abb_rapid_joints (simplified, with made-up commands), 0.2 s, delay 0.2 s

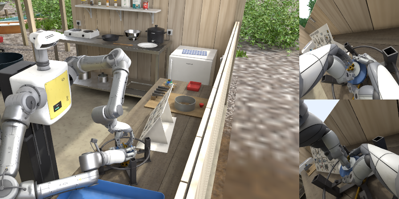R joints 16 56 -33 109 -78 24 -155, 524 -117 121, -10 91 -39, 99 11 0, 86, tips 12 12 135, 25 112 135, 8 116 135, -11 113 131. L joints 114 9 -103 80 -89 87 -43, 536 -113 147, 0 0 -100, -68 -74 0, 34, tips 14 -26 134, 26 -75 136, 7 -75 135, -11 -43 70. Torso joints 732. Base. Camera 875 -1103 933, -19 87 -45, 97 23 3
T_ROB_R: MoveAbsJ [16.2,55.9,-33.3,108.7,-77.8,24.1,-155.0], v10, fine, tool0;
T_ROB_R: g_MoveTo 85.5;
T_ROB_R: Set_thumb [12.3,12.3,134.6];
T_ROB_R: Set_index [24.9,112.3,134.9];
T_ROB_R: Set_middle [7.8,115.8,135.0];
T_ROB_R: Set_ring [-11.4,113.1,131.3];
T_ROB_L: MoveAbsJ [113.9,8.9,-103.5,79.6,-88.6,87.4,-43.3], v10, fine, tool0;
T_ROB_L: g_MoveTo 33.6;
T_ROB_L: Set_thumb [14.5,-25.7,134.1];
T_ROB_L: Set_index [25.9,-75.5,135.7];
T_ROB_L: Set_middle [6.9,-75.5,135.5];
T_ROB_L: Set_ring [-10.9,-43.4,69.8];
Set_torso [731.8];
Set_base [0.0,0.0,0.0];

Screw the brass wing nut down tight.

T_ROB_R: MoveAbsJ [16.2,56.0,-33.3,108.7,-77.8,24.2,-154.9], v10, fine, tool0;
T_ROB_R: g_MoveTo 70.5;
T_ROB_R: Set_thumb [17.3,42.5,129.7];
T_ROB_R: Set_index [24.9,112.2,134.9];
T_ROB_R: Set_middle [7.6,90.5,136.0];
T_ROB_R: Set_ring [-11.4,113.1,131.4];
T_ROB_L: MoveAbsJ [113.8,9.1,-103.6,79.6,-88.6,87.3,-43.5], v10, fine, tool0;
T_ROB_L: g_MoveTo 34.0;
T_ROB_L: Set_thumb [14.2,-24.9,134.1];
T_ROB_L: Set_index [25.9,-75.6,135.6];
T_ROB_L: Set_middle [6.9,-75.6,135.4];
T_ROB_L: Set_ring [-11.2,-43.6,70.4];
Set_base [0.0,0.1,0.0];
